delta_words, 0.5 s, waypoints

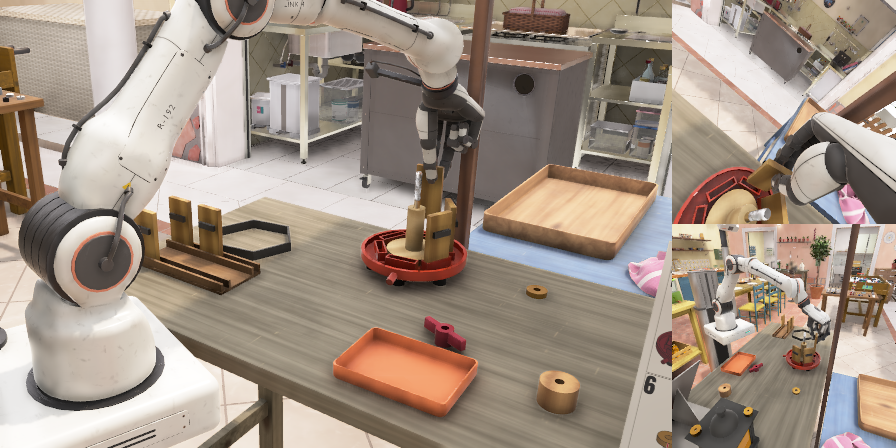R 205 403 1300, 0 100 0, 45 1 89, 7, tips 21 50 177, 34 77 179, 9 78 178, -15 60 80, -31 60 72. Base. Camera 589, 1 37 93, 100 -2 0

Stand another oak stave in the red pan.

R right 1 down 28 tipaway 0 close 7t502517494i498491497m498493497r500500500l501499500 B500500500
